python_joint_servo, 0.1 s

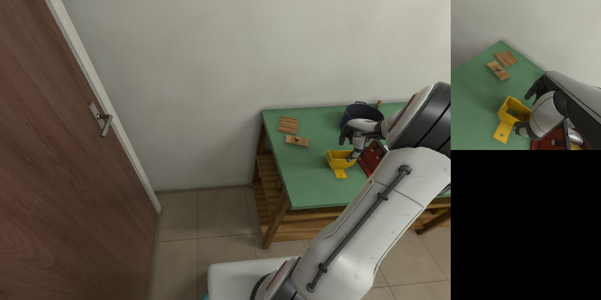R joints 48 29 98 38 38 -89, 568 -407 107, 0 -1 -100, 100 -10 0, 44, tips 21 22 177, 22 111 178, 9 62 106, -14 57 94, -30 56 84. Torso joints 502. Base. Head -5 48. Camera 20 148 767, 67 -6 -74, -9 -100 0
arm.servo_j([0.836, 0.501, 1.714, 0.661, 0.667, -1.546])
arm.gripper.move(0.044)
arm.move_thumb(0.021, 0.022, 0.177)
arm.move_index(0.022, 0.111, 0.178)
arm.move_middle(0.009, 0.062, 0.106)
arm.move_ring(-0.014, 0.057, 0.094)
arm.move_little(-0.030, 0.056, 0.084)
torso.move(0.502)
base.move(0.000, 0.000, 0.000)
head.move(-0.087, 0.838)

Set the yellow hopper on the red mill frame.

arm.servo_j([0.836, 0.526, 1.719, 0.703, 0.643, -1.581])
arm.gripper.move(0.043)
